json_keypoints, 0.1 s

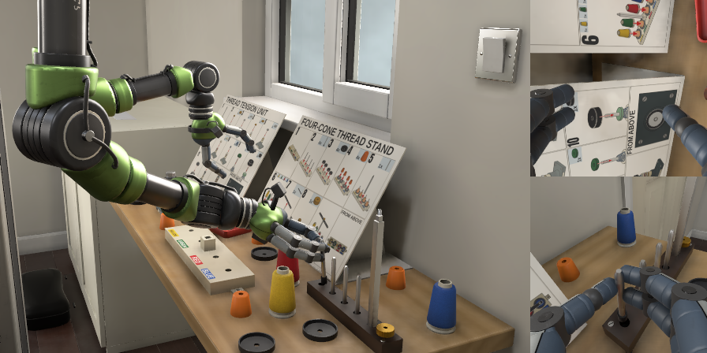R 475 -186 94, 66 -67 -33, -71 -70 0, 1, tips 0 -9 145, 12 9 146, -12 10 146. L 463 300 152, 64 0 -76, -76 0 -64, 81, tips 0 50 146, 12 -48 147, -12 -48 147. Base. Camera 28 -1095 513, 33 90 -27, 94 -34 1
{"right": {"points": [395.4, -105.1, 133.6, 482.5, -178.4, 94.3, 467.4, -193.2, 94.2], "thumb": [0.0, -8.8, 144.6], "index": [11.5, 9.0, 146.2], "middle": [-11.5, 10.0, 146.3]}, "left": {"points": [385.2, 300.2, 243.9, 423.9, 300.3, 119.6, 501.1, 300.1, 184.6], "thumb": [0.0, 49.9, 145.8], "index": [11.5, -48.1, 147.0], "middle": [-11.5, -48.1, 147.0]}, "base": [0.0, 0.0, 0.000]}

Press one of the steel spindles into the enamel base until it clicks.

{"right": {"points": [374.5, -97.8, 168.4, 460.6, -172.0, 128.5, 446.2, -185.9, 128.3], "thumb": [0.0, 5.8, 137.0], "index": [11.5, -2.8, 140.8], "middle": [-11.5, -2.8, 140.6]}, "left": {"points": [385.2, 300.2, 243.8, 423.7, 300.3, 119.4, 501.2, 300.1, 184.7], "thumb": [0.0, 49.9, 146.1], "index": [11.5, -48.5, 147.0], "middle": [-11.5, -48.5, 147.0]}, "base": [0.1, 0.0, 0.000]}
